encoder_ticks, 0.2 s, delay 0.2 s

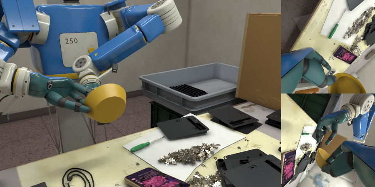R joints 28 42 -7 99 -77 65 56, 618 -148 935, 78 51 -36, -53 84 3, 0, tips 15 40 124, 17 52 126, 5 52 124. L joints 96 23 -104 113 23 -82 -60, 562 -81 885, 97 -18 15, -15 2 99, 10, tips 16 -29 124, 15 -65 125, 6 -44 74. Torso joints 500. Base. Camera 1134 -313 1155, -81 48 -33, 51 86 0
2368,2521,1966,3175,1174,2787,2689,0,15,40,124,17,52,126,5,52,124,3139,2308,868,3330,2311,1113,1370,10,16,-29,124,15,-65,125,6,-44,74,500,0,0,2048

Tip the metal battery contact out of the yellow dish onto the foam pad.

2368,2520,1967,3175,1174,2787,2688,0,19,62,114,20,34,118,5,47,121,3082,2400,907,3415,2224,1106,1517,10,16,-30,124,15,-64,125,6,-44,73,500,0,0,2048
